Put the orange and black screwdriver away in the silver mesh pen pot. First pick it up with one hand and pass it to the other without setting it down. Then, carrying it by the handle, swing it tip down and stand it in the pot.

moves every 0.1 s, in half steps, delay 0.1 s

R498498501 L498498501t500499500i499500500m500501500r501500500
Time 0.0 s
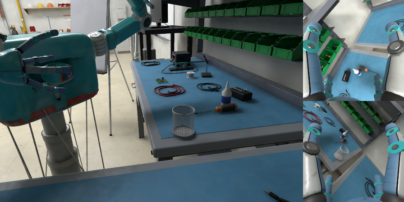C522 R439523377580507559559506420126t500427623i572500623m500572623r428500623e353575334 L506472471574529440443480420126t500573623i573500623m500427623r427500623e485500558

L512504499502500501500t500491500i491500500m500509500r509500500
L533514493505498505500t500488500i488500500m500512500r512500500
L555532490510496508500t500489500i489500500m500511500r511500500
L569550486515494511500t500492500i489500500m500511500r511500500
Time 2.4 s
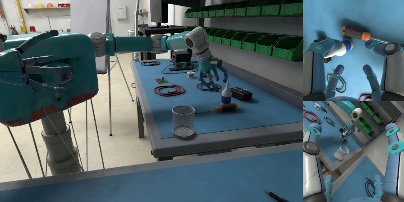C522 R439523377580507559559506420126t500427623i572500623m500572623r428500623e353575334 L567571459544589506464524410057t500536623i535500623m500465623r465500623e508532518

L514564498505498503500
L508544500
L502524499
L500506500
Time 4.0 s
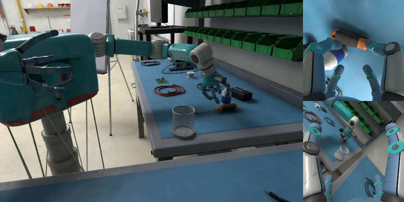C522 R439523377580507559559506420126t500427623i572500623m500572623r428500623e353576334 L570583459543590508464525410057t500536623i535500623m500465623r465500623e508537515

L504506501502502499500
L504506501502504499500
L504506499
L504508501502504499500
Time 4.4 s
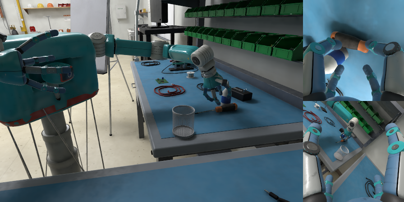C522 R439523377580507559559506420126t500427623i572500623m500572623r428500623e353575334 L571585459543590508462526411057t500536623i535500623m500465623r465500623e508538514

L504508501
L502508501
L502508499501502502500
L502508499
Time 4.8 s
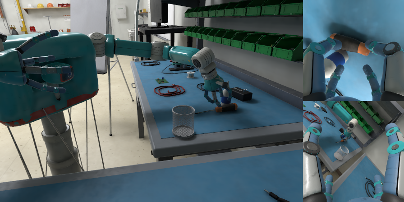C522 R439523377580507559559506420126t500427623i572500623m500572623r428500623e353575334 L572588459543590508461527412057t500536623i535500623m500465623r465500623e508539513

L502506499
L501508502
L501508502
L500508500
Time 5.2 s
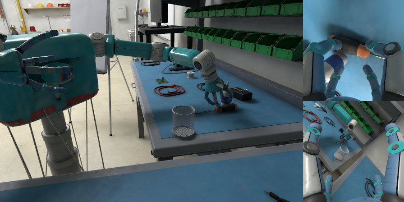C522 R439523377580507559559506420126t500427623i572500623m500572623r428500623e353575334 L573590458543590508460527412057t500536623i535500623m500465623r465500623e508540512

L500508500
L501508502
L501508502
L498508501
